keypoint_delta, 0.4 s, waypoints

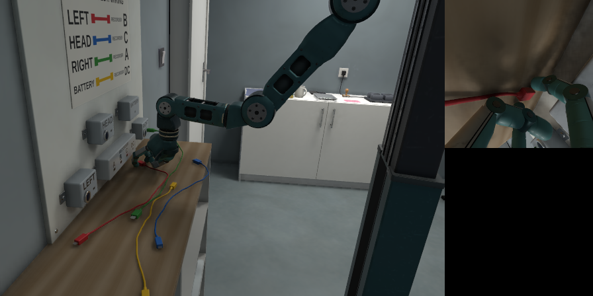R -231 448 1020, -58 73 35, -63 -68 38, 40, tips 0 30 106, 24 14 153, -23 13 152. Base. Camera 455, 2 35 94, 100 -6 0

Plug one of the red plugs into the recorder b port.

R500500500490490505507508494t500500500i489493498m512493497 B500500500
